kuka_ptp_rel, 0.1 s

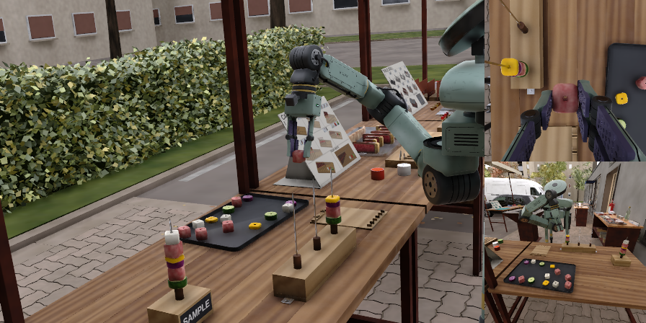R joints 50 111 -52 106 -51 101 -16, 585 126 1077, 1 29 -96, 100 0 1, 28. Torso joints 561. Base. Camera -79 1475 1437, 52 -82 -24, -86 -51 -9

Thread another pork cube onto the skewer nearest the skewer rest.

PTP_REL {A1 0.14, A2 1.21, A3 1.93, A4 1.83, A5 2.05, A6 -0.69, A7 2.90}
GRIP(0.4)
